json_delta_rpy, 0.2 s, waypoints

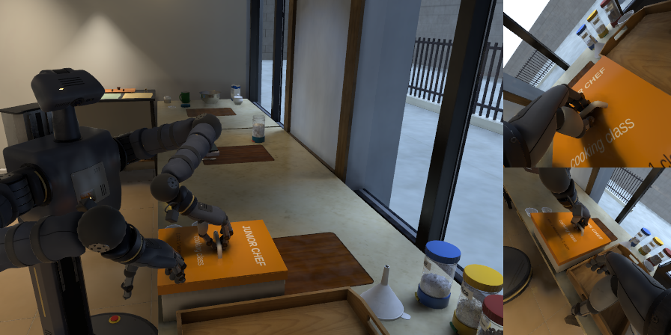R 552 -268 207, -20 7 -98, 34 94 -1, 83, tips 15 -2 125, 21 96 125, 4 96 125, -13 96 122, -28 96 107. L 544 22 128, 7 15 -99, -84 -52 -14, 6, tips 15 -39 122, 23 -60 126, 4 -58 125, -13 -60 121, -28 -64 109. Base. Camera 1010 -778 707, -39 85 -35, 91 42 1

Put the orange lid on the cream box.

{"right": {"position": {"x": 0.1, "y": 0.0, "z": -0.1}, "thumb": {"thumb_x": 0.1, "thumb_y": 0.1, "thumb_z": 0.0}, "index": {"index_x": 0.0, "index_y": 0.2, "index_z": 0.0}, "middle": {"middle_x": 0.1, "middle_y": 0.4, "middle_z": 0.0}, "ring": {"ring_x": 0.1, "ring_y": 0.2, "ring_z": 0.0}, "little": {"little_x": -0.3, "little_y": 1.6, "little_z": -0.3}}, "left": {"position": {"x": -0.5, "y": 0.1, "z": -0.4}, "rotation": {"roll": 0.0, "pitch": 0.1, "yaw": 0.0}, "grip": 0.26, "thumb": {"thumb_x": 0.0, "thumb_y": 14.2, "thumb_z": 3.1}, "index": {"index_x": -1.5, "index_y": -4.4, "index_z": 0.1}, "middle": {"middle_x": 0.0, "middle_y": -7.7, "middle_z": 0.8}, "ring": {"ring_x": 0.0, "ring_y": -5.6, "ring_z": 0.0}, "little": {"little_x": 0.0, "little_y": -4.7, "little_z": 0.0}}}
